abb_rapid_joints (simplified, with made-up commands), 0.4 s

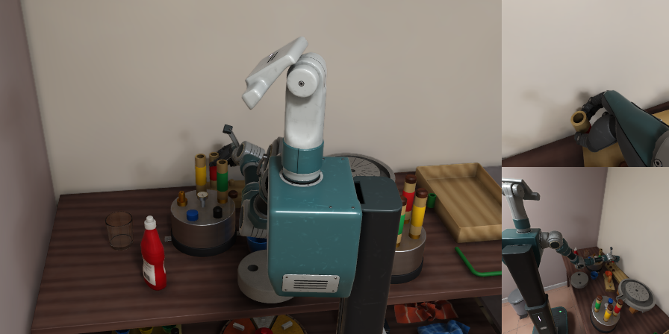R joints 13 30 84 65 20 -41 31, 276 -827 951, 74 -26 -62, -34 -94 -1, 28, tips 15 24 125, 24 67 125, 7 67 126, -10 40 66, -21 39 59. Torso joints 828. Base. Camera 128 1001 2010, 1 -86 -51, -100 -2 1
MoveAbsJ [13.2,29.6,83.5,65.1,19.6,-41.2,30.7], v10, fine, tool0;
g_MoveTo 28.5;
Set_thumb [15.1,23.6,124.9];
Set_index [24.1,67.2,125.4];
Set_middle [6.8,67.1,126.2];
Set_ring [-10.1,39.9,66.0];
Set_little [-21.4,39.4,59.4];
Set_torso [827.5];
Set_base [0.0,0.0,0.0];

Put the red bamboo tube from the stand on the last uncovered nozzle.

g_MoveTo 10.3;
Set_thumb [17.8,51.0,116.2];
Set_index [22.1,55.9,122.7];
Set_middle [5.5,53.8,121.1];
Set_ring [-10.1,39.9,63.0];
Set_little [-21.4,39.4,57.4];
